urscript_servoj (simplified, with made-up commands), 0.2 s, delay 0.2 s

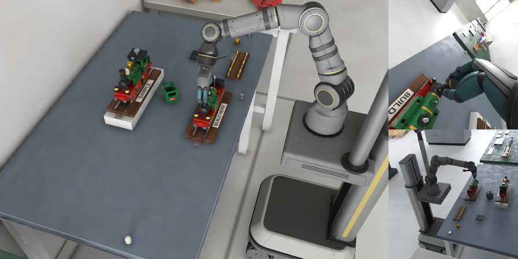R joints 26 24 41 90 25 66 -89, 470 155 150, 1 4 -100, 0 100 4, 12, tips 13 25 104, 20 49 105, 5 50 104. Torso joints 465. Base. Camera 184 1091 1061, 22 -64 -74, -95 -32 -1
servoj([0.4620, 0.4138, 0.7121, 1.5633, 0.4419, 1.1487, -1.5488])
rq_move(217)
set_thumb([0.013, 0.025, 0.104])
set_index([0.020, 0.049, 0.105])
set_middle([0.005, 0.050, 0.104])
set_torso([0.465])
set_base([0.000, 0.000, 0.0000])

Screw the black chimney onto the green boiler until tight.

servoj([0.4619, 0.4209, 0.7107, 1.5811, 0.4423, 1.1275, -1.5602])
rq_move(255)
set_thumb([0.014, 0.036, 0.101])
set_index([0.019, 0.044, 0.103])
set_middle([0.005, 0.044, 0.102])
